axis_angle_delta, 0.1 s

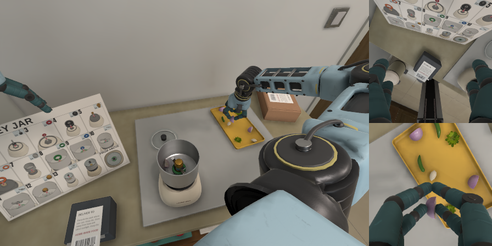R 347 -618 122, 20 -20 -96, -85 -53 -7, 0, tips 18 -4 131, 19 9 131, -19 14 131, -19 -12 131. L 577 1 381, 0 0 -100, 0 -100 0, 112, tips 19 66 131, 19 -66 131, -19 -66 131, -19 66 131. Base. Head -46 46. Camera 109 -62 658, 48 -50 -72, -72 -69 0

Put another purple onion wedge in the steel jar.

right position: -0.3 6.2 3.1; rotation: 0.25 0.05 -0.97 18.9; thumb: 0.0 0.2 -0.1; index: 0.0 -0.3 -0.1; middle: 0.0 -0.5 -0.2; ring: 0.0 0.6 -0.2
left position: 0.0 0.0 0.0; rotation: -0.85 -0.48 -0.22 0.1
base: 0.0 0.0 0.0
